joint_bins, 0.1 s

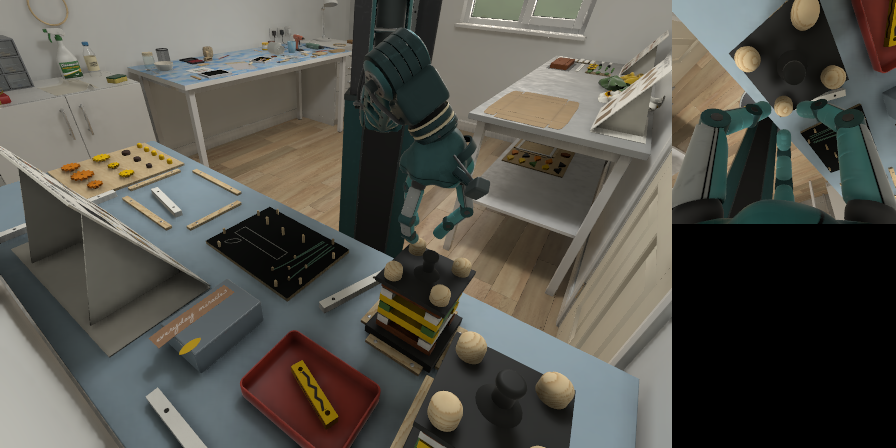R joints -8 15 109 43 -111 118, 436 118 181, 0 0 -100, 1 -100 0, 35, tips 0 -26 152, 22 13 152, -22 13 152. Torso joints 798. Base. Camera 900 75 501, -80 -16 -58, -23 97 3

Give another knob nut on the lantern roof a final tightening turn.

129 128 128 129 127 126 61 128 128 128 128 128 128 128 128 128 128 128 128 128
